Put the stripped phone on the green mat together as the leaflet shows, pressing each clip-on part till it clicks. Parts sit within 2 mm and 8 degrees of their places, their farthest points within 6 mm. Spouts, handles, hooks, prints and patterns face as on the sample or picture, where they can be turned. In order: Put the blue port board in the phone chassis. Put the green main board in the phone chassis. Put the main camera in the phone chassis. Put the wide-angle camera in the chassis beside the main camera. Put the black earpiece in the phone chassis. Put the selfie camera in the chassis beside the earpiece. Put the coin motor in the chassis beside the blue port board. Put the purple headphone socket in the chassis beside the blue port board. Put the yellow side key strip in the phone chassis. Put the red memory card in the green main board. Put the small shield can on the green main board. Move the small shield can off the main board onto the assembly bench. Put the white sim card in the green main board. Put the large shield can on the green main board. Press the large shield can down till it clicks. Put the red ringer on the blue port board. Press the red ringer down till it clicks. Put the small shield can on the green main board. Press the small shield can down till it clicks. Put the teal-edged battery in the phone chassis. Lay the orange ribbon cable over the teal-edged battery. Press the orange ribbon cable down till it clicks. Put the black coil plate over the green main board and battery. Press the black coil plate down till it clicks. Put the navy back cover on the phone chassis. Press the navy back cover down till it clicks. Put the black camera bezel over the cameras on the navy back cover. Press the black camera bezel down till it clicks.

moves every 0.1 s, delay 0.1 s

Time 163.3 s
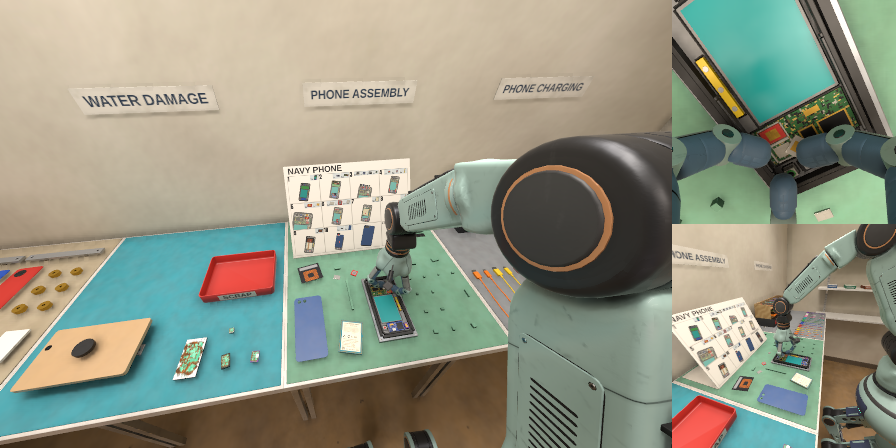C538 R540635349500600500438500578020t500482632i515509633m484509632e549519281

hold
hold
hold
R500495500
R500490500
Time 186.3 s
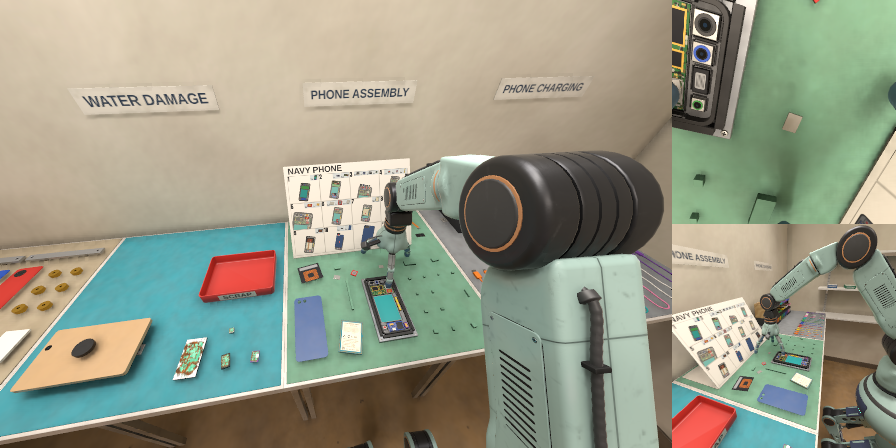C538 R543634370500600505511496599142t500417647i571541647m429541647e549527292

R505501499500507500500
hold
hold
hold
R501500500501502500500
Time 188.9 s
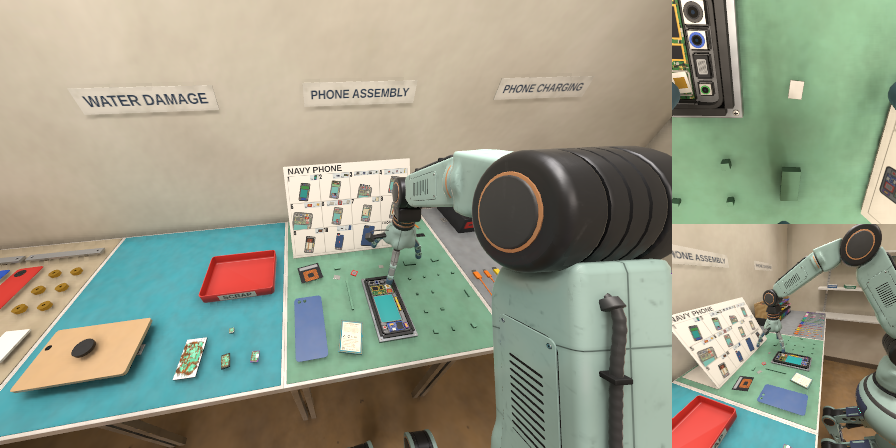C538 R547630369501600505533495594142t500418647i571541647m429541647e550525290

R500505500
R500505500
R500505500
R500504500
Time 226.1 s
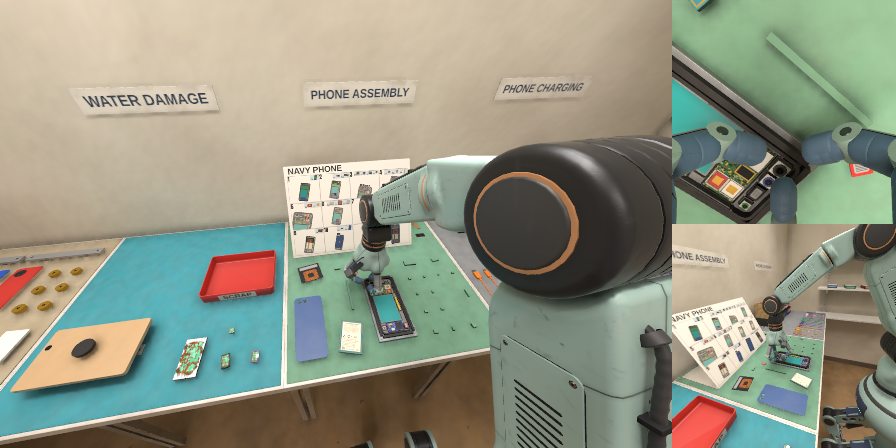C538 R523633350497600494472505596026t500479632i518511633m482510632e544522284

R487509527502512500500
R491513518502508500500
R496509509502505500500
hold
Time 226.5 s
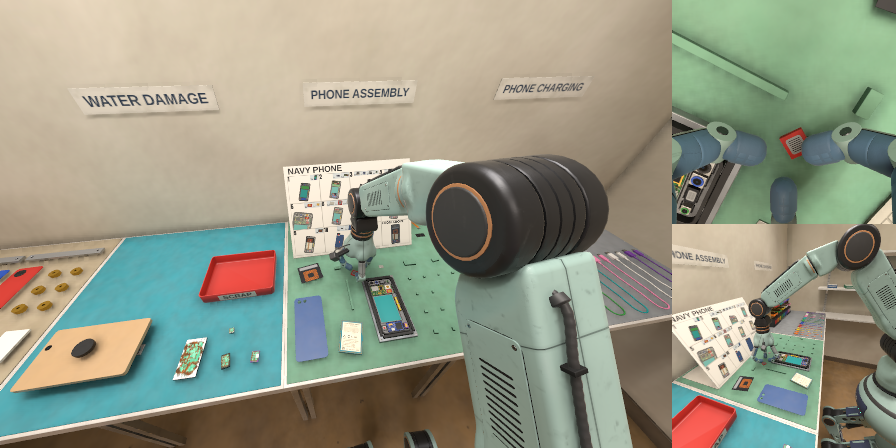C538 R517636362496600496491504599026t500479632i518511633m482510632e541529293

hold
hold
R500501500
R500503500
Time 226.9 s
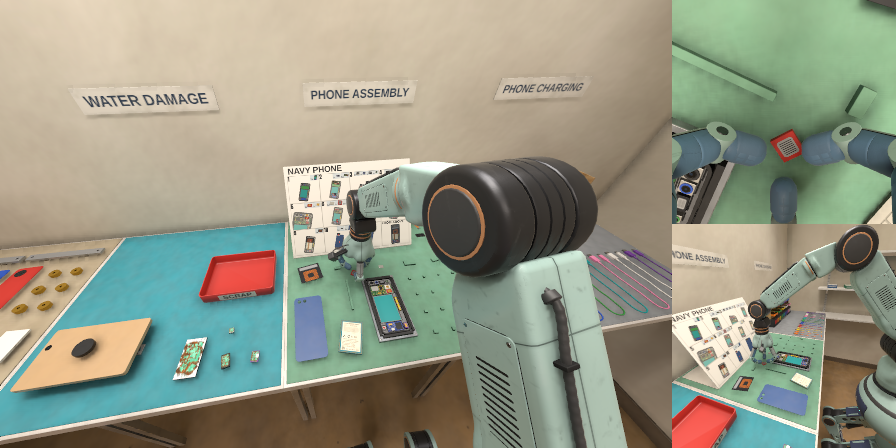C538 R517637363496600497492502600026t500479632i518511633m482510632e540529293

R500504500
R500505500
R500505500
R500505500
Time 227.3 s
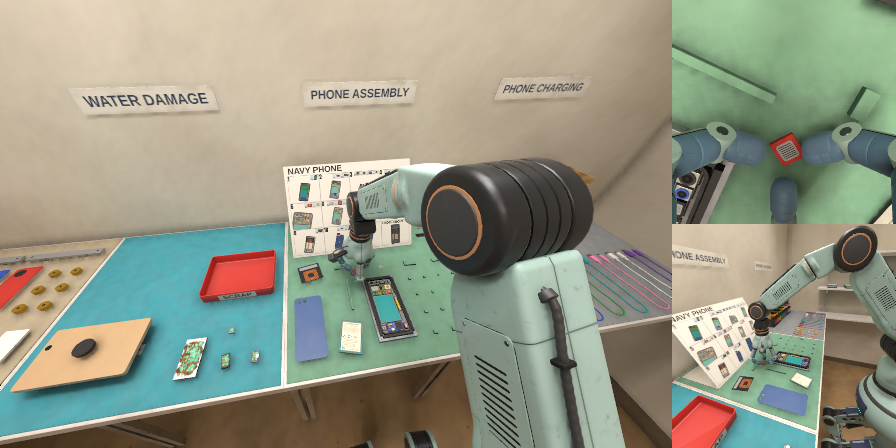C538 R517639363496600497492502600026t500479632i518511633m482510632e540530294

R500505500
R500504500
R500502500
hold
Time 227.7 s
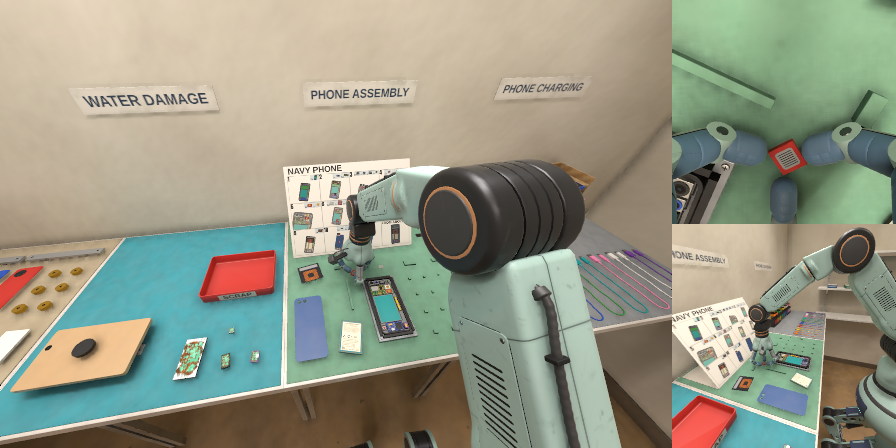C538 R517640363496600497492502600026t500479632i518511633m482510632e540530295

R500501499m499501501
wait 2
Rt500505500i495497500m503498501
hold
Rm504497500
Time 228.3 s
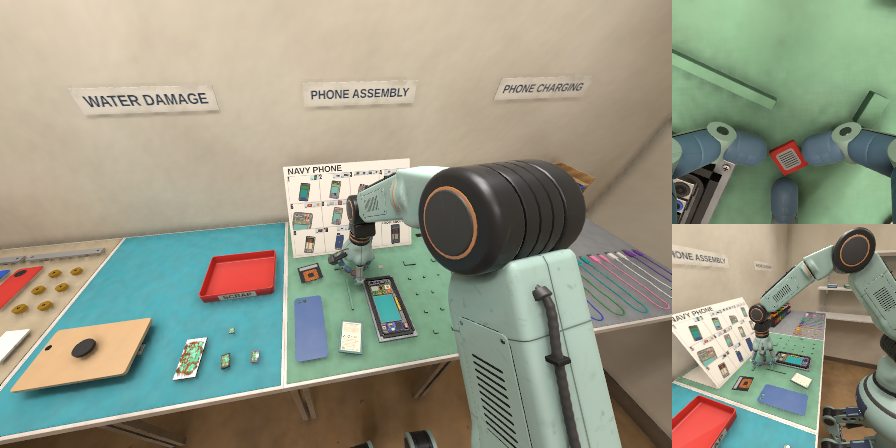C538 R517640363496600498492502600023t500481632i517510633m483510632e540530295

Rt500504500i495497499m504497500
Rt500500499i498499498m502499499
Rt500502498i495497496m504497497
R500501500
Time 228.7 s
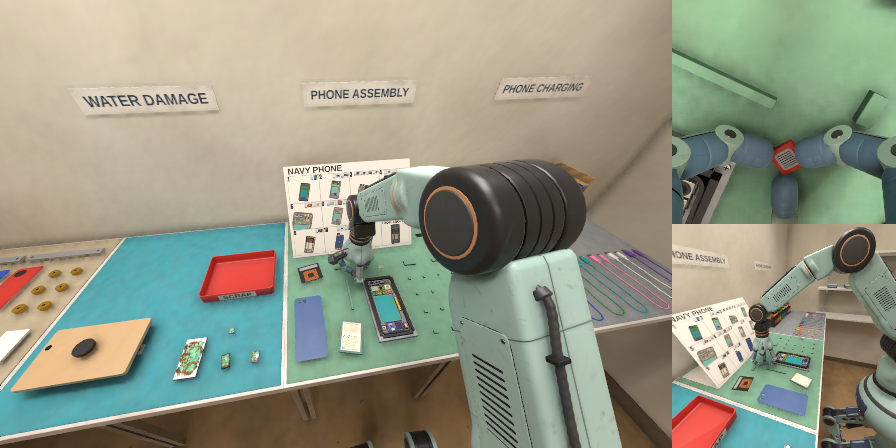C538 R517640363496600498492502600018t500483633i514508633m485509633e540530295

Ri496498498
Ri497498498
hold
hold
R500497500
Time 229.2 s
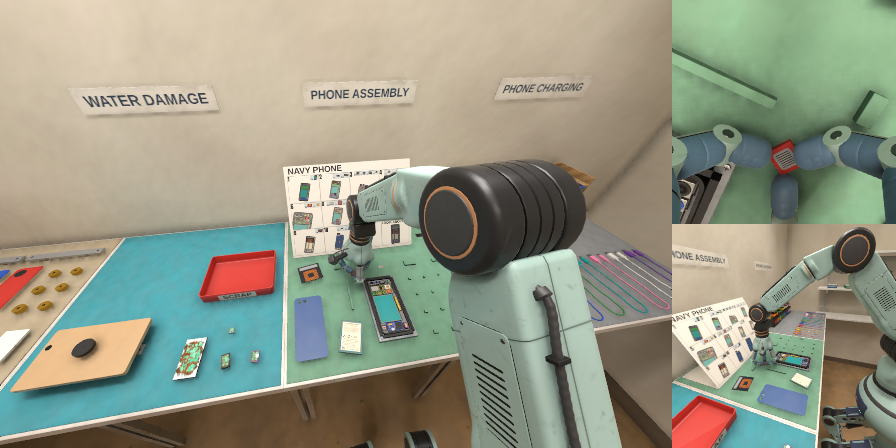C538 R517640363496600497492502600018t500482632i514508632m485509632e540530295

R500493499
R502486496500498500500
R506481490500496500500
R514484477501491500500
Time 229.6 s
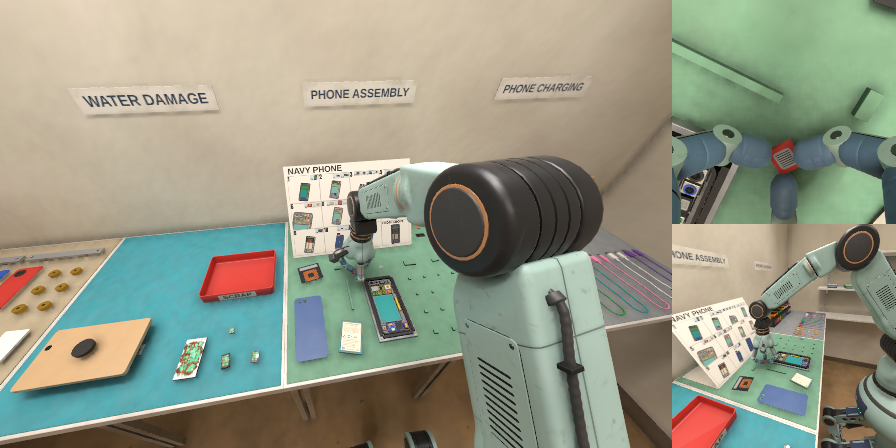C538 R518635361496600497489502599018t500482632i514508632m485509632e541527291

R521490465501486500500
R524495459501483499500
R525499458501483499500
R525500457501483499500
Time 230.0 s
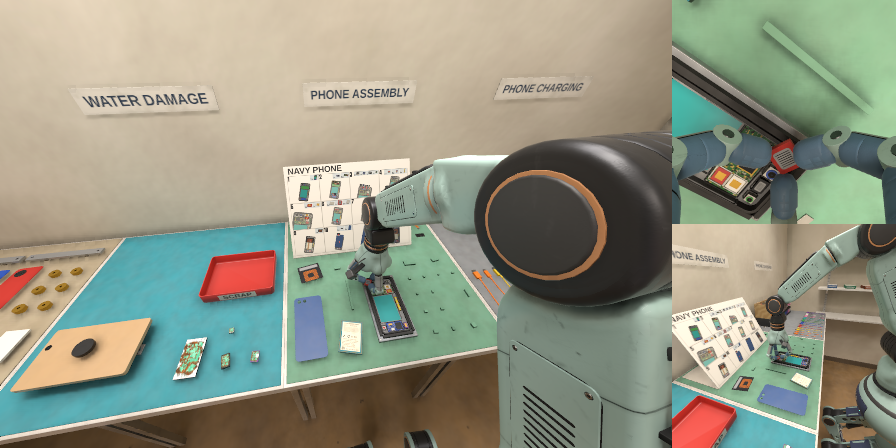C538 R528632344497600499467500594018t500482632i514508632m485509632e546517277

R525500457500483499500
R525500458500483499500
R524502461500484499500
R518507469500487499500
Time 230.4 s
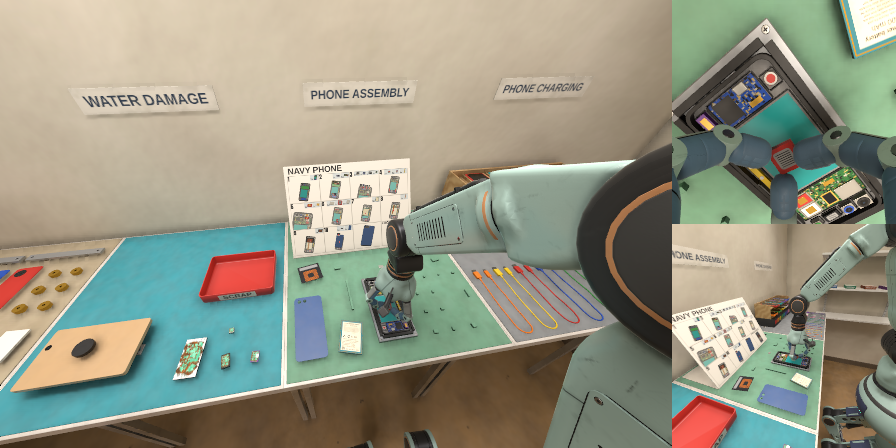C538 R539633326498600500444499583018t500482632i514508632m485509632e550511263

R512510479500491499500t500504498i498498499m503497498
R506507490
hold
hold
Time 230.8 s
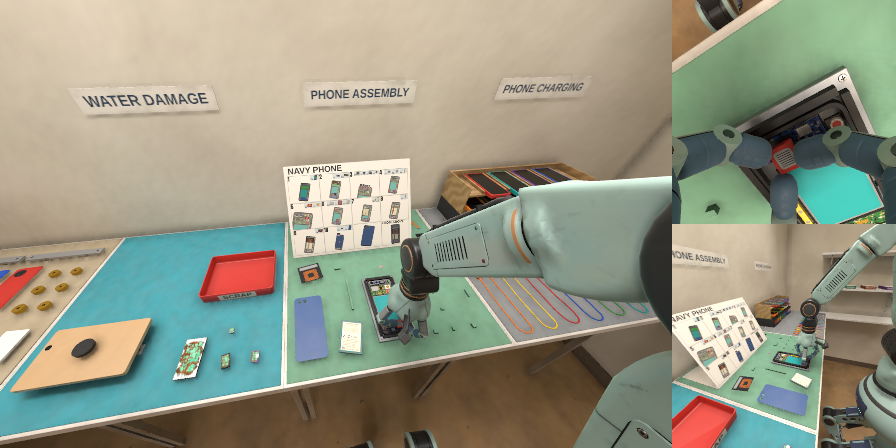C538 R543635320499600500437499578018t500482633i514508632m485509632e551510260

hold
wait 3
R500501500500499499500
R500502500
R500503500
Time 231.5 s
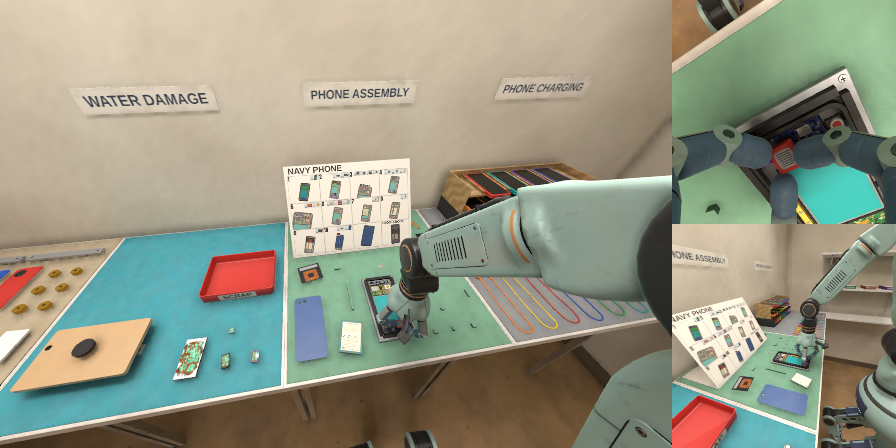C538 R542636320500600500437500577018t500483633i514508632m485509632e551510261

R501503500
hold
hold
Rt500503497i499499499m502496498
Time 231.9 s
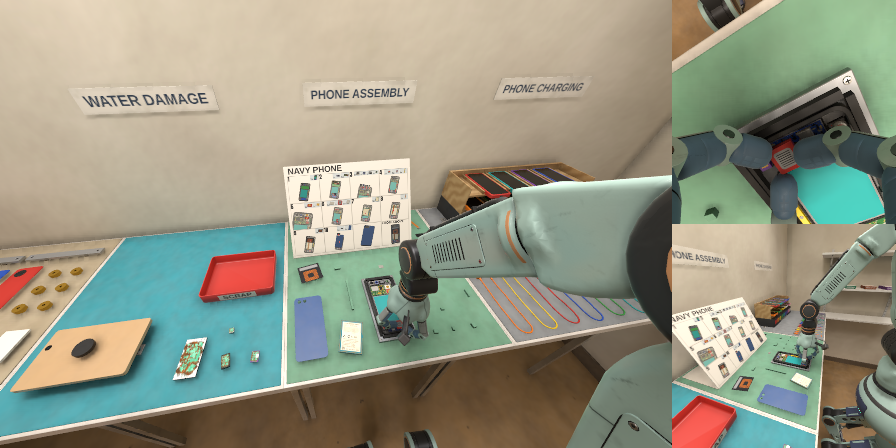C538 R543637320500600500437500578018t500483632i514507632m485509632e551510261

Ri499500500m501497499
Rt500503498
Rt500501500m501500500
Rt500499501i499499499m501501500
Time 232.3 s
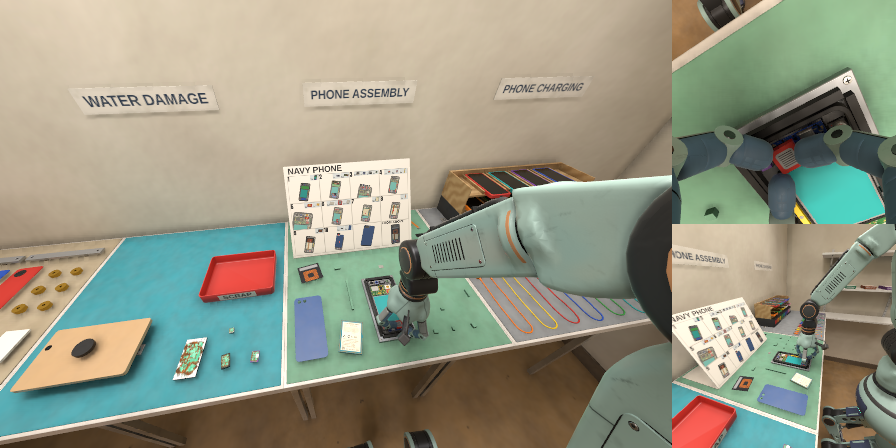C538 R543637320500600500437500578018t500483631i514508633m484508632e551510261

Rt500497501i502500499m499502500
Rt500496501i502501500m498502500
Ri504502500
Rm499501500
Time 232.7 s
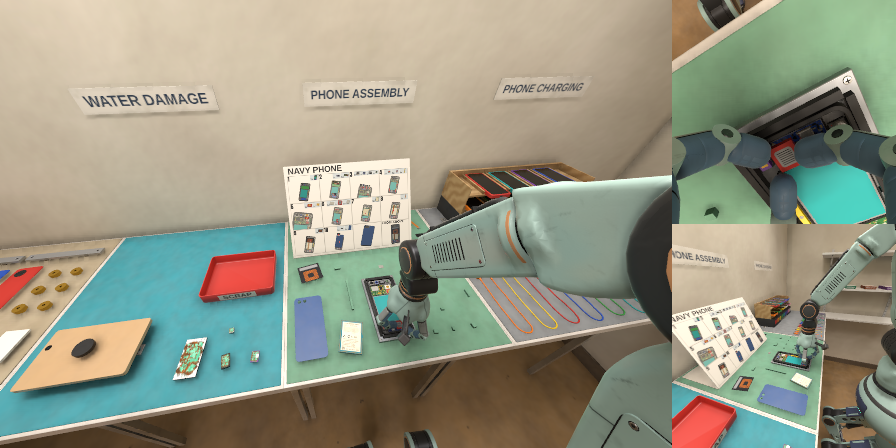C538 R543637320500600500437500578021t500481632i515508632m484509632e551510261

hold
hold
hold
R500498500
R500496500
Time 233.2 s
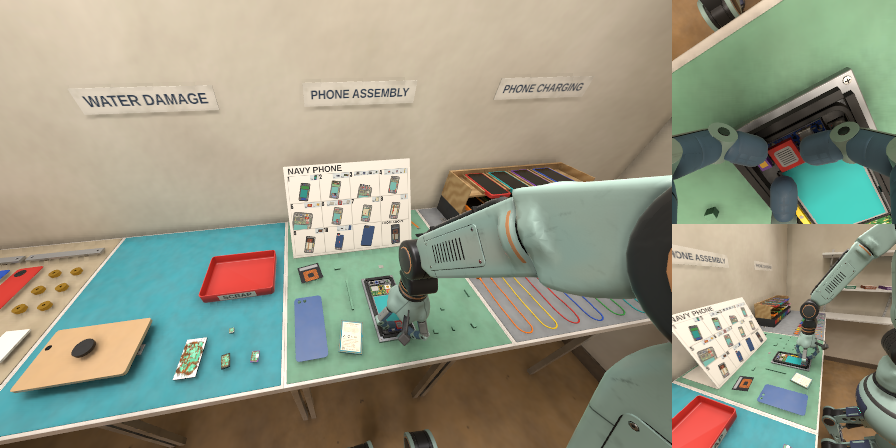C538 R543637320500600500437500578025t500480633i518510633m483510632e551510261

R500494500
R500493500i500501500
R500495500
R500498500
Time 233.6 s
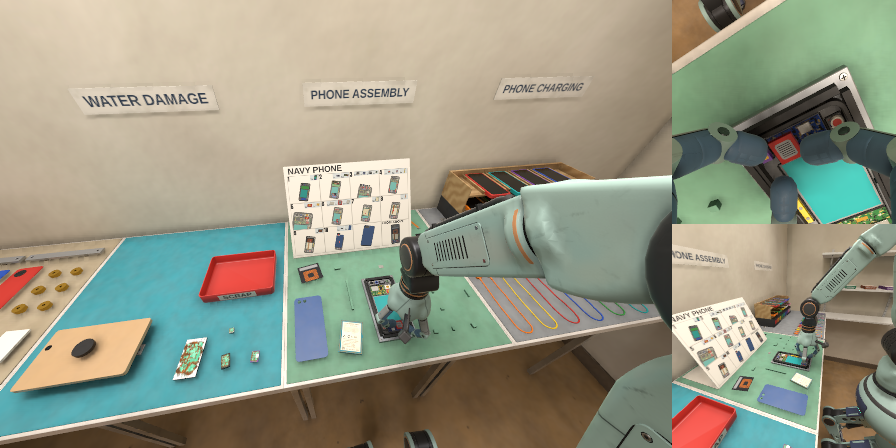C538 R543634320500600500437500578025t500479633i518510633m483510632e551510259

hold
hold
R499502500t500505500i496498500m504498500
R499504500
R499505500t500505500i496497500m504498500
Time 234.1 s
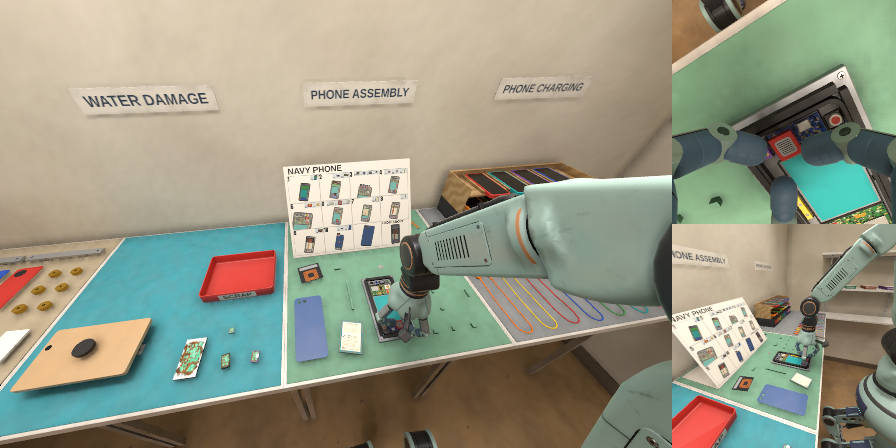C538 R543634320500600500437500578024t500480633i518510633m483510632e551510259

R499504500t500504500i496497500m504497500
Rt500504500i496497500m504497500
R500501500t500504500i495498500m504498500
Rt500504500i495498500m504498500
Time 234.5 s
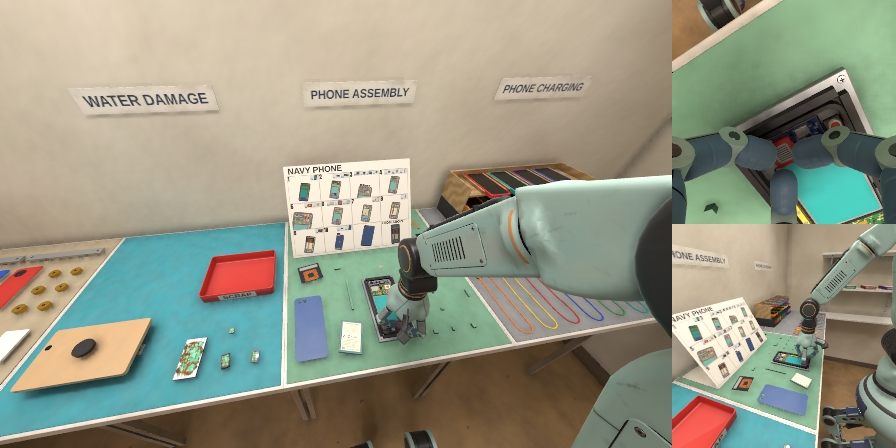C538 R542636320500600500437500577012t500486633i513507633m488507633e551510260

Rt500505500i495498500m504498500
Rt500505500i495497500m504497500
Rt500505500i495497500m504497500
R500501500499500501500t500503498i496497497m504498497
